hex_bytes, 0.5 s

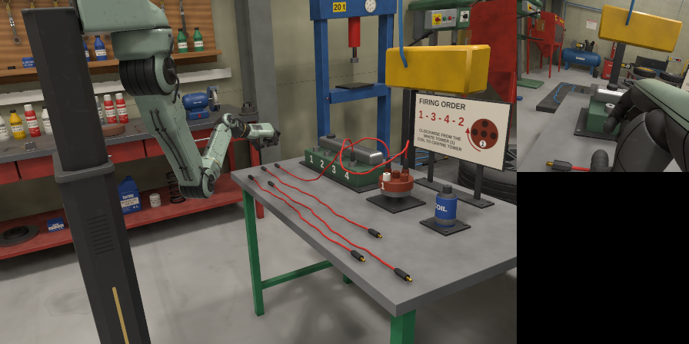R 8 442 1642, 23 83 51, 93 -33 13, 15, tips 22 32 129, 23 80 131, 8 52 89, -13 48 79. Base. Camera 575, -3 32 95, 100 8 0

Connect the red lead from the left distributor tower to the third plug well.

8E7904C6DB1E6587F4DD5800800800800800800800800800800800800800800800
